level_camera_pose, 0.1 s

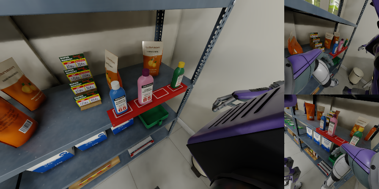R 356 323 209, -21 94 -27, -79 0 61, 96, tips 15 -12 123, 23 106 124, 6 106 125, -10 40 71. L -319 174 -97, 70 71 -5, -7 0 -100, 46, tips 15 -16 124, 23 -78 126, 6 -77 125, -10 -40 66. Base. Head -31 44. Camera 388, 0 70 72, 100 0 0
R589581302479594473421500561096t500500500i500500500m500500500r500500500 L420544226570571495493500400046t500500500i500500500m500500500r500500500 B500500500 E500500

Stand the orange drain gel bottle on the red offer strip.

R589581303479594474421499561096t500502501i500497500m500498500r500500496 Li500499500
